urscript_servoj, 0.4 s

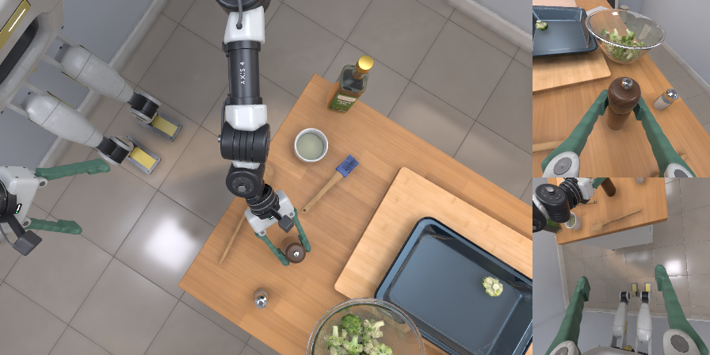R joints 159 40 -87 142 -71 20 -158, 411 -140 315, 32 27 -91, 5 -96 -27, 124. L joints 117 11 -106 75 -28 -28 -61, 821 -25 116, 74 -35 -57, -43 -90 0, 44. Torso joints 464. Camera 706 25 1019, -4 7 -100, 84 54 0
servoj([2.7683, 0.6943, -1.5107, 2.4700, -1.2370, 0.3516, -2.7611]) # right
rq_move(0) # right
servoj([2.0429, 0.1917, -1.8560, 1.3044, -0.4915, -0.4903, -1.0720]) # left
rq_move(164) # left
set_torso([0.464])

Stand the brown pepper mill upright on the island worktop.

servoj([2.0401, 0.1925, -1.8580, 1.3033, -0.4864, -0.4903, -1.0748]) # left
rq_move(116) # left
